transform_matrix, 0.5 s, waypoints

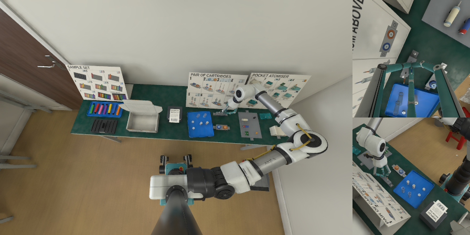R 532 -418 55, 0 0 -100, -99 15 0, 0, tips 0 -7 199, 5 3 199, -4 3 199. Base. Camera 153 -11 941, 36 0 -93, -2 -100 -1
matrix: -0.154 -0.988 0.000 0.532 -0.988 0.154 -0.001 -0.418 0.001 -0.001 -1.000 0.055; gripper: 0.000; thumb: 0.000 -0.007 0.199; index: 0.005 0.003 0.199; middle: -0.004 0.003 0.199
base: 0.000 0.000 0.000

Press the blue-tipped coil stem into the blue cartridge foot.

matrix: -0.154 -0.988 0.000 0.468 -0.988 0.154 -0.001 -0.387 0.001 0.000 -1.000 0.071; thumb: 0.000 -0.003 0.198; index: 0.001 0.001 0.197; middle: 0.000 0.000 0.197
